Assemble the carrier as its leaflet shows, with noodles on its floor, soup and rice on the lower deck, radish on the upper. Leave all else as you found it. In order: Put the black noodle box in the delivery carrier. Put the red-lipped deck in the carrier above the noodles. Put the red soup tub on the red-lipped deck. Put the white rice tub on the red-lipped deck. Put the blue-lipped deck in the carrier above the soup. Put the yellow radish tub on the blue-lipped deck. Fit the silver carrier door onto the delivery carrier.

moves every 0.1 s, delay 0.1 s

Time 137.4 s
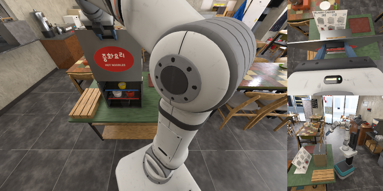C545 R461532386500576566600500499060e521513280 E475545

R501507506
R501505510
R501504510
R500504505
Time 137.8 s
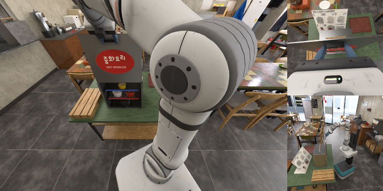C545 R462536389501576565600500499060e519514282 E475545

R500505500503500500500
R500506498
R500507498502499500500
R500508498
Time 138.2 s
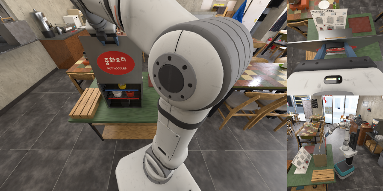C545 R462539389501575566600500499060e520513281 E475545

R500504498
hold
hold
hold
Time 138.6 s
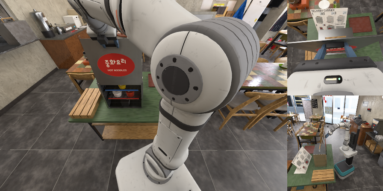C545 R462541389501575566600500499060e521513280 E475545

hold
hold
R501497499
hold
R501497499500500500500
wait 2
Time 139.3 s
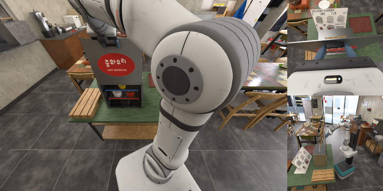C545 R462541389501575566600500499060e521513281 E475545

hold
R500510498
R500522497
R500535497
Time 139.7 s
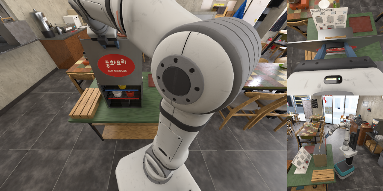C545 R462545388501575566600500499060e521513280 E475545

R501541497
R500546498
R501546498
R500546499
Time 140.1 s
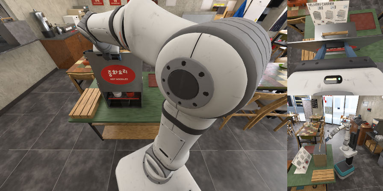C545 R462563388501575566600500499060e522513279 E475545

R501547499
R501547499
R500547499
R500546498
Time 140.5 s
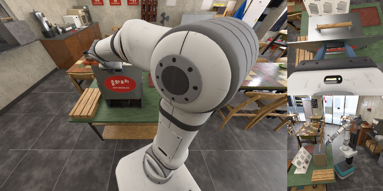C545 R462582388501575566600500499060e520513282 E475545

R501547499
R501547499
R501544499
R500532499
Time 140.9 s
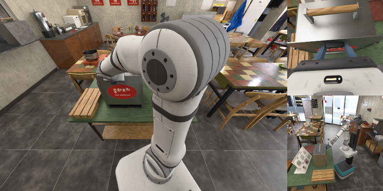C545 R462602388501575566600500499060e515514287 E475545

R500518499
R501509499
R501508499499499500500
R501505499
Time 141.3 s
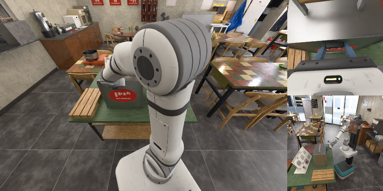C545 R462608388501575566600500499060e513515290 E475545

R500501499
hold
hold
R500501500499500500515
R500500500
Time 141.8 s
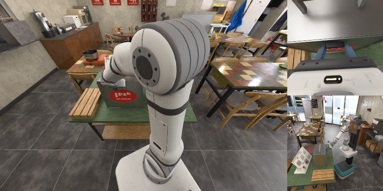C545 R462608388501575566600500499060e512515290 E475545

R500499500
hold
R500498500
R500498500
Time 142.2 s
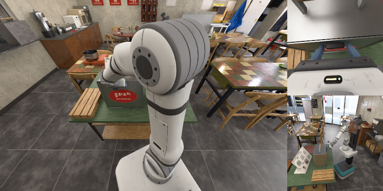C545 R462608388501576565600500499075e513515290 E475545

R500498498
R500496494
R500487479
R500475464
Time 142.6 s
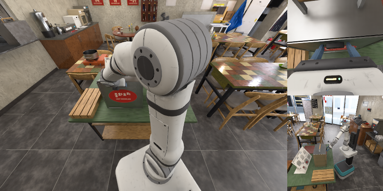C545 R461607387501576565600500499075e515514287 E475545

R500465457501500500500
R500461459
R500459463
R500459467
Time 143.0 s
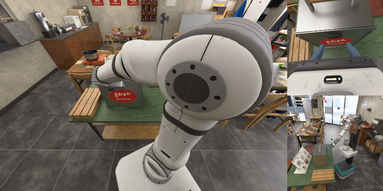C545 R461593370501575566600500499075e528514274 E475545

R500472479
R500488492
hold
hold
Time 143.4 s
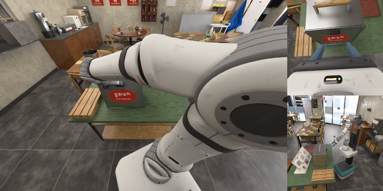C545 R461584363501575566600500499075e533514271 E475545

hold
hold
hold
hold
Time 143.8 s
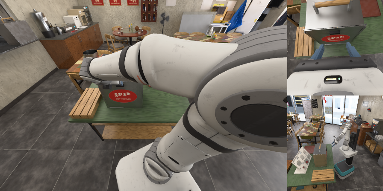C545 R461584363501575566600500499075e533514271 E475545

hold
hold
hold
hold
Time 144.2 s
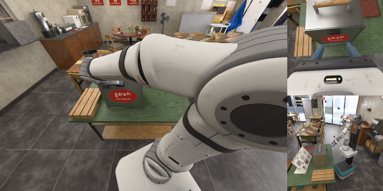C545 R461584363501575566600500499075e533514271 E475545

hold
hold
hold
hold
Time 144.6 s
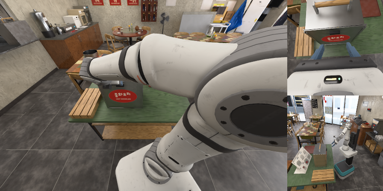C545 R461584363501575566600500499075e533514271 E475545

done
